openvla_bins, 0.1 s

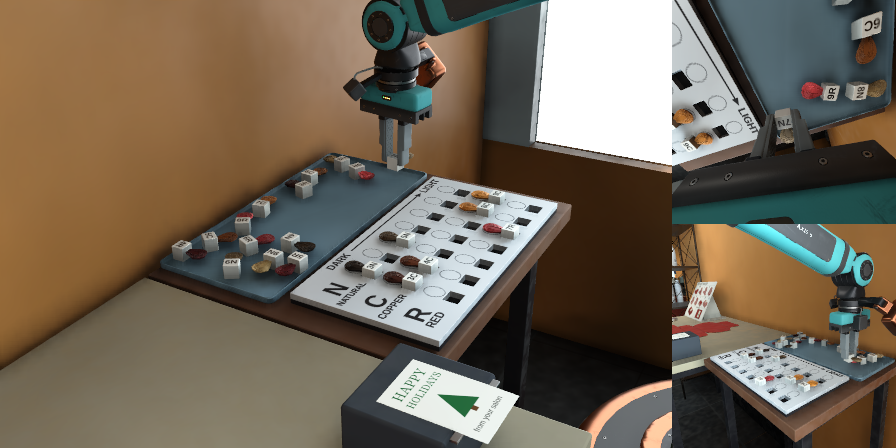R 98 -113 1359, 2 88 47, -77 -28 58, 21. Base. Camera 589, -3 -89 -46

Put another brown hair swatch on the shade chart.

132 131 118 127 100 113 26 128 128 128
